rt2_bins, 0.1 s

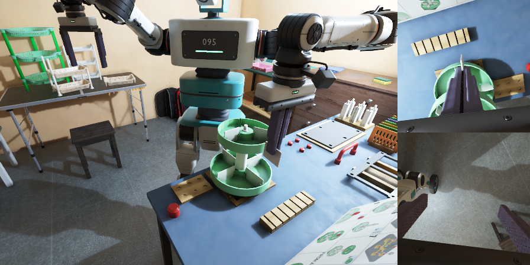R 183 -487 341, 0 0 -100, 0 -100 0, 128. L 481 221 229, 0 0 -100, 60 -80 0, 2. Base. Camera 927 126 517, -85 -18 -50, -21 98 0

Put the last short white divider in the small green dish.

0 128 128 128 128 128 128 0 116 123 140 127 128 123 255 128 128 128
